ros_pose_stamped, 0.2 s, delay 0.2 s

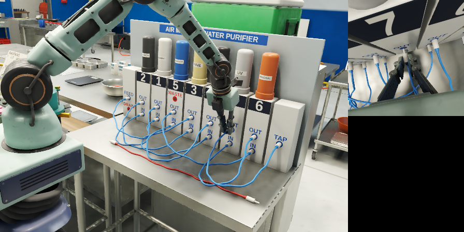R 645 -237 125, 42 0 -91, 0 -100 0, 13. Base. Camera -316 -682 563, 76 55 -36, 60 -80 5
pose: {position: {x: 0.6448, y: -0.2365, z: 0.1247}, orientation: {x: 0.976, y: -0.001, z: 0.217, w: 0.002}}
gripper: {position: 0.0133}
base: {forward: 0.0000, left: 0.0000, turn_left: 0.000}

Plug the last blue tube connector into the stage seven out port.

pose: {position: {x: 0.6516, y: -0.2365, z: 0.1216}, orientation: {x: 0.976, y: -0.001, z: 0.217, w: 0.002}}
gripper: {position: 0.0000}
base: {forward: 0.0001, left: 0.0000, turn_left: 0.000}
